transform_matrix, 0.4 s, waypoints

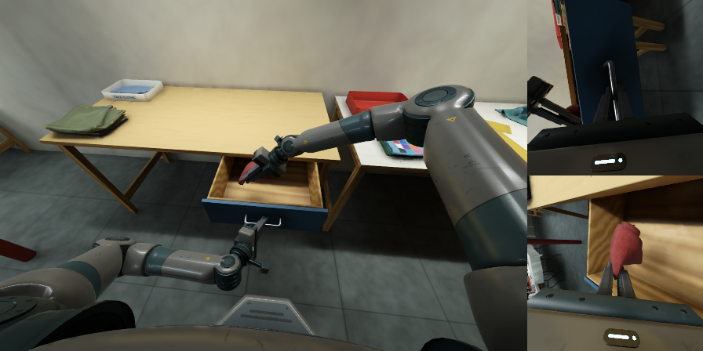R 609 121 790, 1 67 -74, -1 -74 -67, 9. L 468 34 696, 84 -32 -44, -46 0 -89, 12. Base. Head 5 48. Camera 135 7 1354, 66 6 -75, 9 -100 0
right matrix: 1.000 -0.011 0.008 0.609 -0.013 -0.742 0.670 0.121 -0.001 -0.670 -0.742 0.790; gripper: 0.009
left matrix: -0.280 -0.465 0.840 0.468 -0.949 0.000 -0.316 0.034 0.146 -0.885 -0.441 0.696; gripper: 0.012
base: 0.000 0.000 0.000
head: 0.089 0.838

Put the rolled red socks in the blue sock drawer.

right matrix: 1.000 -0.006 0.008 0.610 -0.010 -0.739 0.674 0.131 0.002 -0.674 -0.739 0.740; gripper: 0.005
left matrix: -0.286 -0.473 0.833 0.465 -0.947 0.007 -0.321 0.035 0.146 -0.881 -0.450 0.698; gripper: 0.000
